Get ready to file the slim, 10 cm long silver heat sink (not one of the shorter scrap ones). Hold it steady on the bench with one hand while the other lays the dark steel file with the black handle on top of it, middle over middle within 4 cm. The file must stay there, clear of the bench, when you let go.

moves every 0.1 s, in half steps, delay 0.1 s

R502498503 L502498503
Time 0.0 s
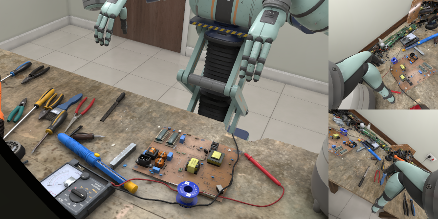C534 R471611522500600500455500411096t515488623i521606624m504606625r487607622e441605605 L563593443501600500546500589096t515512623i521394624m504394625r487393622e645585483

R502498503m500498500
Ri498500500m500481499r500489501
Ri496500500m500456485r500458494
Ri495500500m502445462r502436467
Rm502458456r503449447
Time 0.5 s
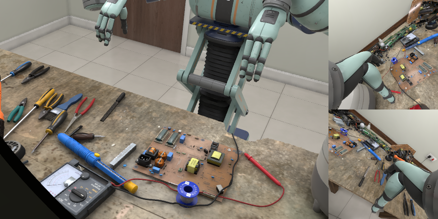C534 R471611523500600500455500411086t515488623i518605624m504573618r487578620e441605605 L563593443501600500546500589096t515512623i521394624m504394625r487393622e645585483

Ri498500500m502482468r502477457
Rr501496478
Rm500499494r500499493
Rm500500496r500500495
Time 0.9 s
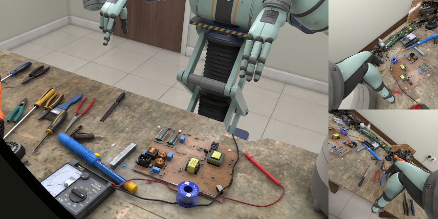C534 R471611523500600500455500411072t515488623i516605624m506544578r490540571e441605605 L563593443501600500546500589096t515512623i521394624m504394625r487393622e645585483

Lm500502500
Rm500500498 Li498500500m500519499r500511501
Li496500500m500544485r500542494
Li495500500m501555462r502564467
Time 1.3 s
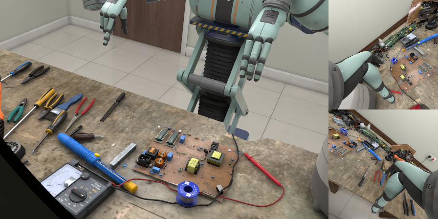C534 R471611523500600500455500411072t515488623i516605624m506544574r490540567e441605605 L563593443501600500546500589096t515512623i520394624m504406625r487400622e645585483

Lm502542456r503552448
Li498500500m502518468r503524455
Lr501503476
Lm501501494r500500492
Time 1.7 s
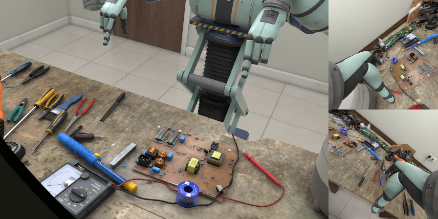C534 R471611523500600500455500411072t515488623i516605624m506544574r490540566e441605605 L563593443501600500546500589072t515512623i516395624m506456579r490460570e645585483

Li499500500m500500496r500500496
R502504499501492502500t500504501i500497501 L488506501498508497500t500497501i500504501r500500498
R503512490501480504500t500507502i500493502 L468518497495518494500t500493501i500507501
R505524484503468508500t500510501i500490501 L445530495493530488500t500490501i500510501
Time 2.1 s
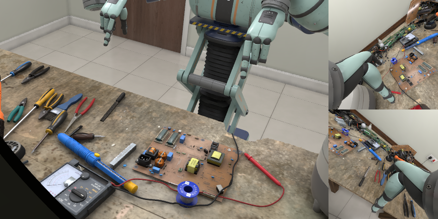C534 R471612522499600500459500409069t515490624i516604624m506544574r490540566e441605605 L562594443502600499549500587069t515511623i515397625m506456575r490460566e645585483

R507532477503460510500t500511500i500489500 L431538493488538484500t500489500i500510500
R509536475503454510500t500510499i500490497 L421544493485544484500t500489500i500510500
R509538475501452512500t500509495i500490492 L418550493485548484500t500489500i500510500
R509538475500450513500t500510488i500490487 L418552493483548485500t500489500i500510500
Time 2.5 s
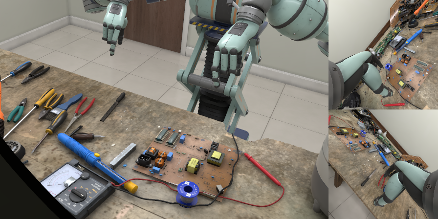C534 R472620516490600501491500400046t515505623i516587622m506544574r490540566e442608606 L545604440512598487574499567046t515495624i515412625m506456575r490460566e632588481

R510538474499448511500t500511484i500491485 L420552492480548488500t500489500i500511500
R509540475499450511500t501509487i501491490 L423552492479548489500t500489500i500511500
R507540477497450512500t501508492i501491495 L424554493478550492500t500490500i500511500
R508540478495448514500t501509497i501491499 L424556493477550493500t500491500i500504500
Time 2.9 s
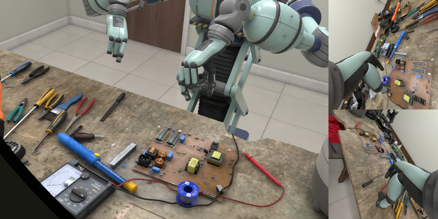C534 R473627511483598496523500403029t516516608i516576608m506544574r490540566e443611606 L530614437514595471591499541029t515484624i515424625m506456575r490460566e623591481

R508540478494448512500t500506499i500495500 L424556493476548496500t500493500i500504500e443528509
R507542479493450511500t500503500i500496500 L427556494478548497500t500498500i500504500e445526510
R505542481493450511500 L427556494476550498500t500501500i499500500
R506542482492450509500 L429558494477550500500t501491498i501510498m500500498r500500499
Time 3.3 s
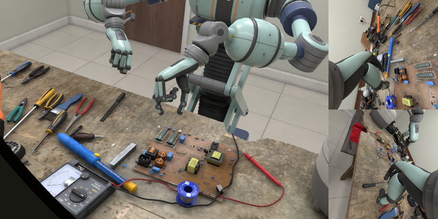C534 R474636505478596484557500418018t517523606i517569608m506544574r490540566e444615606 L514625434504588453600499507019t515477624i515430625m506456575r490460566e614596482

R506542482492448509500t500503500 L431560493477550503500t500499500i500501500m500501500r500499500
R503542485489450509500t500501499i500498499r500500499 L437562494477548506500t500495499i500505499m500501500
R503540485489452509500t500505498i501494498m500500498r500500497 L439560494478546507500t500489497i501511497m500500498r500499498
R504538489489458506500t500501500i500500501m500500501r501500500 L449552497481540508500t500498500i500502500m500499500r500501500
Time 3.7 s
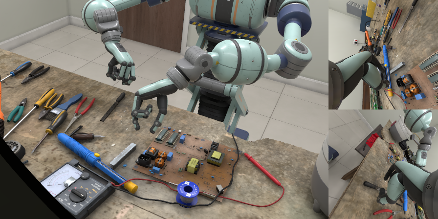C534 R475645501480593470582499443015t517525606i517567607m506544574r490540566e445619605 L498638432483579441596499472012t515473624i516434624m506457574r490459566e605604485

R502532493492464503500t500502500i500499500m501500500r501500500 L459546499482536506500t499505501i499495501
R500524497494472502500t500499501i499503501m500500501r500500501 L473536501487528505500i499491502m500500502r500501501
R502516499495480504500 L484524502491520505500t500505501
R503508500497488502500 L494512505495512504500
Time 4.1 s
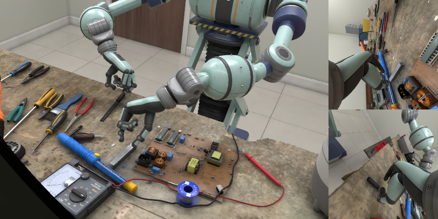C534 R475652498486591461593499464013t517526606i517567607m506543574r490540566e447622603 L489647430466572440587499451015t515474624i515432625m506456574r490460566e596610490

Ri500501500 L501502507
hold
hold
hold
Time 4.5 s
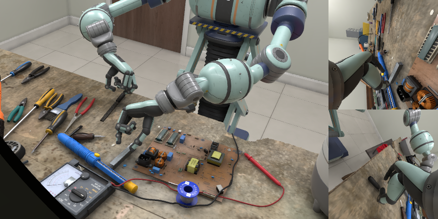C534 R476652498487591460595500468015t517526606i517568608m506543574r490540566e447623603 L488649430463571440585500447016t515475624i515431625m506456575r490460566e594611491

hold
hold
R501498504 L506494508
R501496504 L506492508
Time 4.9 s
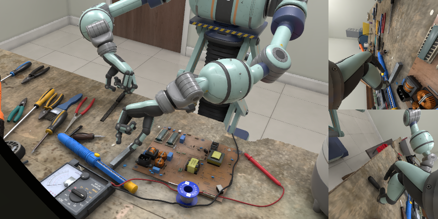C534 R476652498487591460595500467015t517526606i517568608m506543574r490540566e447623603 L488649430463571440585500447016t515475624i515431625m506456575r490460566e594611491

hold
hold
hold
L502508506
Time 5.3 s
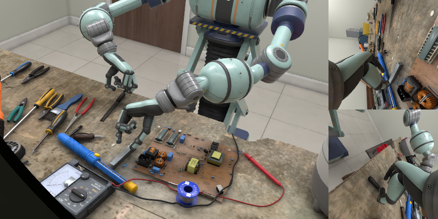C534 R476652498487591460595500467015t517526606i517568608m506543574r490540566e447623603 L488649430463571440585500447016t515475624i515431625m506456575r490460566e594611491

L498522507499498498500
L499532508
L502530509
L506524508
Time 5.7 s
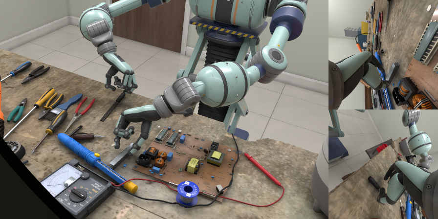C534 R476652498487591460595500467015t517526606i517568608m506543574r490540566e447623603 L487654430464571439585499448016t515475624i515431625m506456575r490460566e592613492

L506514508
L506504508
L506498508
hold
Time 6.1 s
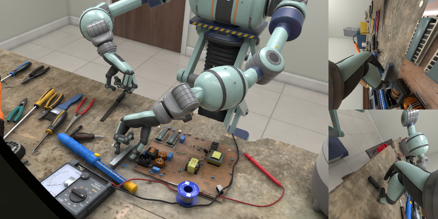C534 R476652498487591460595500467015t517526606i517568608m506543574r490540566e447623603 L487658430464571440585499448016t515475624i515431625m506456575r490460566e590614494

Lt500498500
Lt500495500i500504500
Li500507500
Lt500496500i500509500
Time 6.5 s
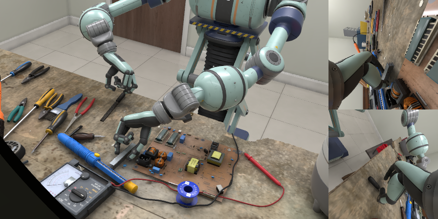C534 R476652498487591460595500467015t517526606i517568608m506543574r490540566e447623603 L487658430464571440585499448012t515472624i515433625m506456575r490460566e590615494

Lt500496500i500504500
Li500504500
Lt500497500i500502500
Lt500498499i500503499m500500499
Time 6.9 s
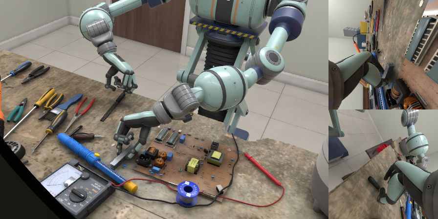C534 R476652498487591460595500467015t517526606i517568608m506543574r490540566e447623603 L487658430464571440585499448005t515468624i516440625m506457574r490460566e590615494

Lt500493498i501508498m500500497r500499498
Lt501488496i502512496r500500497
Lm500500497r500500497
Lm500500497r500500497
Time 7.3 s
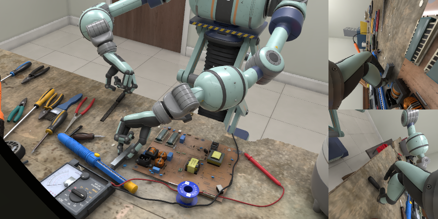C534 R476652498487591460595500467015t517526606i517568608m506543574r490540566e447623603 L487658430464571440585499448002t515466624i516442625m506456572r490460564e590614494

Lt501489497m500500497r500500497
L507492512500494500500m500500497r500500497
L508492517500490500500m500500497r500500497
L510492520500486500500
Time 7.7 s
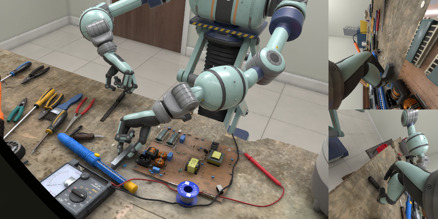C534 R476652498487591460595500467015t517526606i517568608m506543574r490540566e447623603 L487657430466571439587499450002t515466624i516442625m507456568r490460560e591615493

L510494523498482501500m500500497r500499498e506498495
L509496528498478501500
L509496531500476500500m500500497r500499498
L509498534502474499500
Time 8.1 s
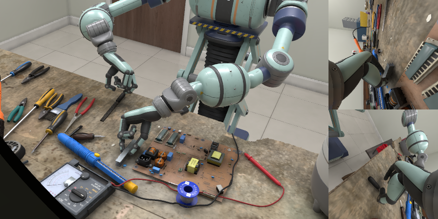C534 R476652498487591460595500467015t517526606i517568608m506543574r490540566e447622603 L488657434474571434593499462002t515466624i516442625m507456565r490459558e597615491

L506500531500474500500
L507502528500478500500m500499499r500499499
L507500522500482500500
L505498516500486500500
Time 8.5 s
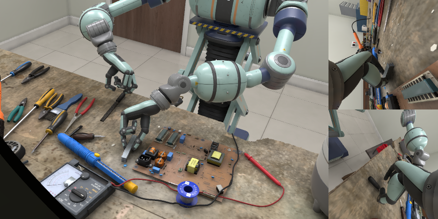C534 R476652498487591460595500467015t517526606i517568608m506543574r490540566e447623603 L490657439485571431598499478002t515466624i516442625m507455563r490458556e599616491

L504498512500490500500
hold
L502500506t501492497i501508497r500499500
Lt500497499i500503499r500499500
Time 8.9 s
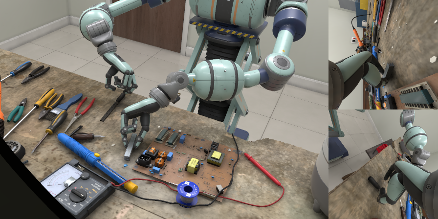C534 R476652498487591460595500467015t517526606i517568608m506543574r490540566e447623603 L490657440490571430599499484003t515466624i516442625m507455563r490458556e599618491

Lt500501500i500499500r500501500
Lr500501500
Lt500501500i500499500
L504498505t500501500i500499500
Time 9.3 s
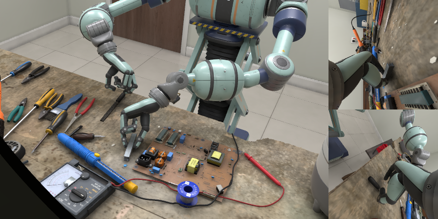C534 R476652498487591460595500467015t517526606i517568608m506543574r490540566e447623603 L490658440489571430599499484005t515468624i516440625m507455563r490458556e599618491

Lt500503500i499497500
Lt500507500i499493500m500501503r500501503
Li499493500m500502504r500501505
Li500494500m500503505r500502506
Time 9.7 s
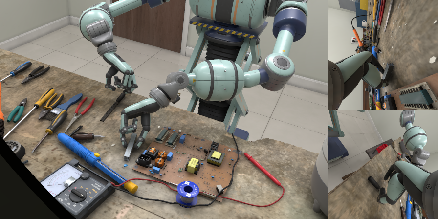C534 R476652498487591460595500467015t517526606i517568608m506543574r490540566e447623603 L490658440489571430599499484013t515474624i515434625m507456566r490459558e599618491

Lm500500506r500501506
Lr500500505
L501496504m499499504
L502486503r500500502
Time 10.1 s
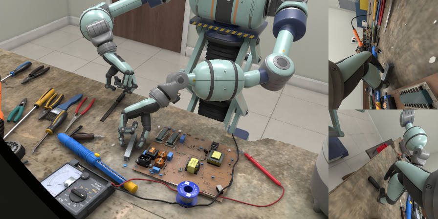C534 R476652498487591460595500467015t517526606i517568608m506543574r490540566e447623603 L490658440489571430599499484016t515475624i515431625m507457571r490460564e599618491

L502472499503500500500m500500502
L500462487509500498500m500500502
L498460478515500496500
L498466471520500497500
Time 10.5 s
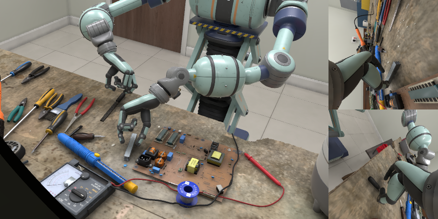C534 R476652498487591460595500467015t517526606i517568608m506543574r490540566e447623603 L490652438490574433599499484016t515475624i515431625m506457573r490460566e598615490

L498476468523500497500
L501482472520500497500
L502488480518500496500
L503494490514500499500
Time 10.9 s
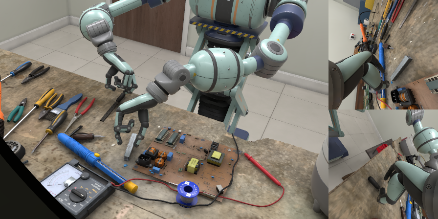C534 R476652498487591460595500467015t517526606i517568608m506543574r490540566e447623603 L489649431492583445599499484016t515475624i515431625m506457574r490460566e590607492

L504494499510500500500
L508496504e462480517
L508496507502500499500e468484517
hold
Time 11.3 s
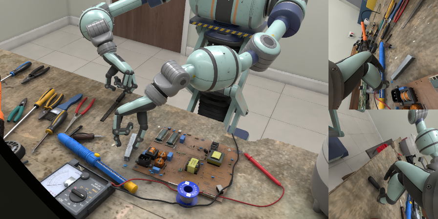C534 R476652498487591460595500467015t517526606i517568608m506543574r490540566e447622603 L489649429493587451599499484016t515475624i515431625m506457574r490460566e585603494

hold
hold
hold
hold
hold
